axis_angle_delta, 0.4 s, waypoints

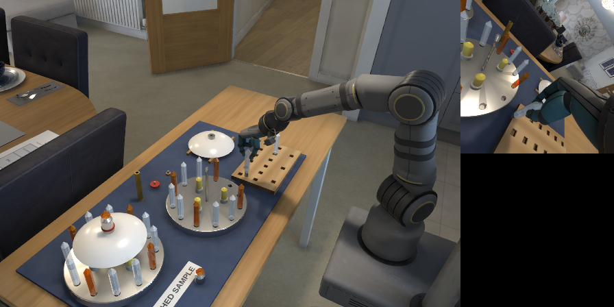R 494 -48 959, 0 -1 -100, 99 -10 0, 5, tips 13 27 104, 13 52 105, 5 37 54. Base. Camera 143 774 1607, 36 -72 -59, -88 -47 4

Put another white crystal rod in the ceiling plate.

position: -1.2 6.7 -1.5; rotation: 0.12 0.03 0.99 3.6; gripper: 0.0; thumb: 0.1 0.8 -0.2; index: 0.1 -0.7 -0.2; middle: 0.0 0.0 0.0
base: 0.0 0.0 0.0
